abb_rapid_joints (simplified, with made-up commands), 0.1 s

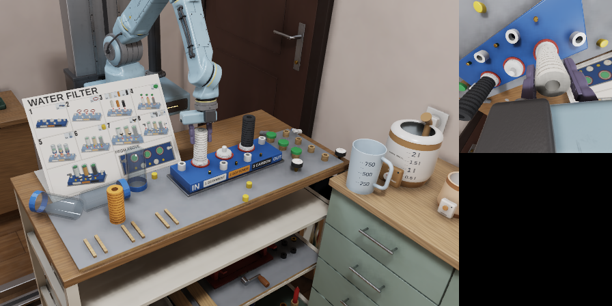R joints -12 37 -9 112 -4 24 12, 573 36 941, 20 -6 -98, -26 -97 0, 41. Torso joints 567. Base. Camera 1547 -616 1584, -69 52 -51, 58 81 5
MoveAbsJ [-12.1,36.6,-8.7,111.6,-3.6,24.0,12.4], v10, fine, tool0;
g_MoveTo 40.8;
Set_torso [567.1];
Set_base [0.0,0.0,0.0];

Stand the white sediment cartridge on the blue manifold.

MoveAbsJ [-11.9,36.7,-8.5,111.6,-3.6,23.8,12.3], v10, fine, tool0;
g_MoveTo 31.0;
